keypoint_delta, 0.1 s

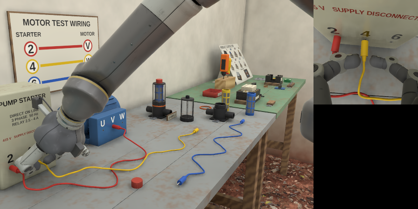R -285 326 669, -55 77 34, 50 -3 87, 15, tips 0 -21 158, 30 124 157, 0 17 160, -30 125 157. Base. Camera 372, 0 25 97, 100 -1 0

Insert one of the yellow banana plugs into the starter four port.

R500500500505500508495500490t500505500i500500501m500496500r500499500 B500500500
